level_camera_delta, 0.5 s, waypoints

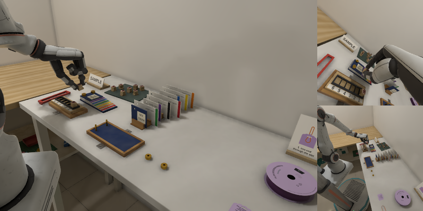R -307 339 861, 30 95 13, 61 -30 73, 0, tips 32 49 177, 30 83 180, 8 57 91, -14 53 84, -30 53 77. Base. Camera 444, 2 44 90, 100 -4 0

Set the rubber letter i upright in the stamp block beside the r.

R466524457479494478500t500505498i500495499m500500500r500500499l501500500 B500500500
